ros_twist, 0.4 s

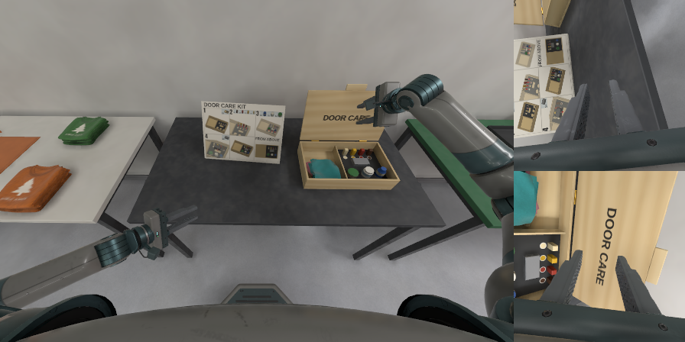R 748 -410 340, 70 0 -72, 72 -1 70, 51. L 435 246 114, 65 -57 -50, -57 7 -82, 31. Base. Head 0 52. Camera 129 0 770, 62 0 -79, 0 -100 0

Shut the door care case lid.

right_twist: {linear: {x: 0.198, y: -0.054, z: 0.048}, angular: {x: 0.00, y: 0.01, z: 0.00}}
right_gripper: {position: 0.055}
left_twist: {linear: {x: 0.000, y: 0.000, z: 0.000}, angular: {x: 0.00, y: 0.00, z: 0.00}}
left_gripper: {position: 0.031}
cmd_vel: {linear: {x: 0.000, y: 0.000}, angular: {z: 0.000}}
head: {pan: 0.00, tilt: 0.00}
